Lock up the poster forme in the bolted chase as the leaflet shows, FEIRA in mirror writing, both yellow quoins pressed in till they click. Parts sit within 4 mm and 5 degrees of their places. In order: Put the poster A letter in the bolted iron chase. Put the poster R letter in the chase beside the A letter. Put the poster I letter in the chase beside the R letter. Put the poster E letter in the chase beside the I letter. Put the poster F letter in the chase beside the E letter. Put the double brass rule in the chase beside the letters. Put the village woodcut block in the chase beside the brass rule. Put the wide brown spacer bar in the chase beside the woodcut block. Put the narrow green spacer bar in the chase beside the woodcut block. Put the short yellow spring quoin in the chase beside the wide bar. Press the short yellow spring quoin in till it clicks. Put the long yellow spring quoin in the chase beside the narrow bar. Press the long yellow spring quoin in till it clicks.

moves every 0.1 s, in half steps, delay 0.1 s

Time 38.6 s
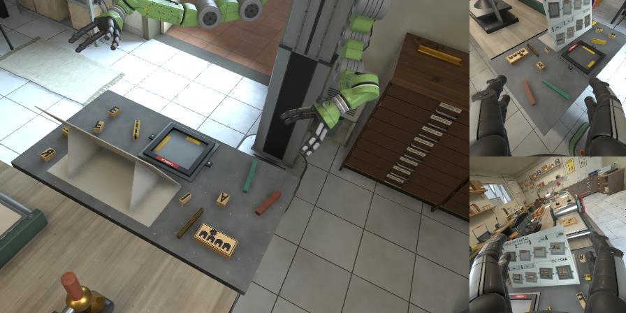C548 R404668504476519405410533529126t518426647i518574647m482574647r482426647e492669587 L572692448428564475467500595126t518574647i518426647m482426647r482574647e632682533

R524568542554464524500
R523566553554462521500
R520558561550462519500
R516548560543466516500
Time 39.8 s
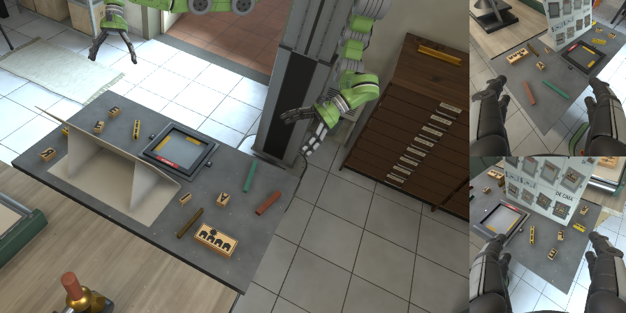C548 R411692525505572431400500492126t518426647i518574647m482574647r482426647e482656589 L572692448428564475467500595126t518574647i518426647m482426647r482574647e632682533

hold
hold
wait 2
R507496500e501506498 L506498502
Re503506500
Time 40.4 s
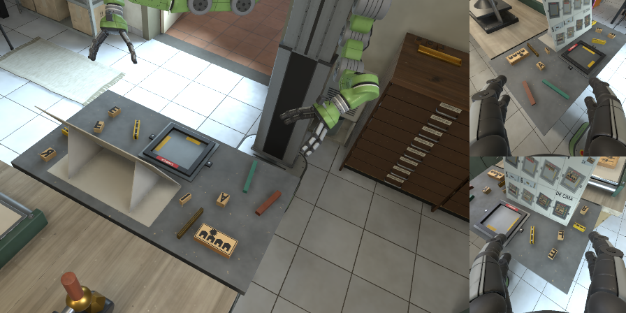C548 R411692525505572431400500493126t518426647i518574647m482574647r482426647e482656589 L571692449428564475467500595126t518574647i518426647m482426647r482574647e632682533

hold
hold
hold
R504500501 L502502501
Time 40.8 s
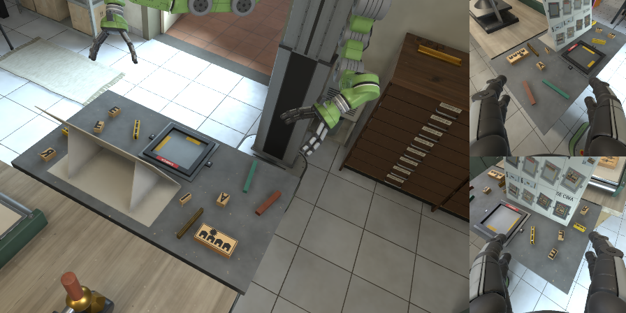C548 R412692525505572431400500493126t518426647i518574647m482574647r482426647e483657589 L572692449428564475467500595126t518574647i518426647m482426647r482574647e633683533

R504510501e497514498 L502512501e498516499
R502524501e497530498 L503528502e498532499
R502540501e497544498 L503542502e498544499
R503548500e498550499 L503550500e500550500
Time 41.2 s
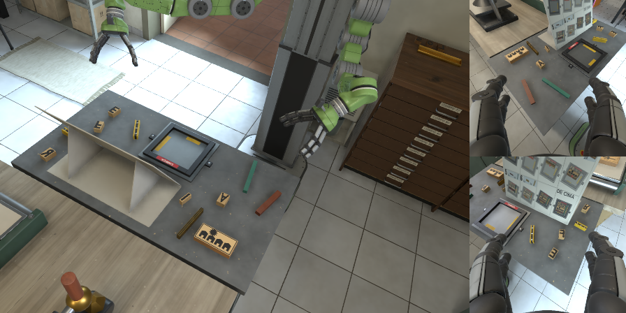C548 R412696525505572431400500493126t518426647i518574647m482574647r482426647e483660589 L572696449428564475467500595126t518574647i518426647m482426647r482574647e633686533

R504558501e501554498 L503560500e499554502
R504554501e500550500 L504554501e500552500
R503546502e498546499 L503546502e500548500
R503542502e498544499 L503544502e498546499
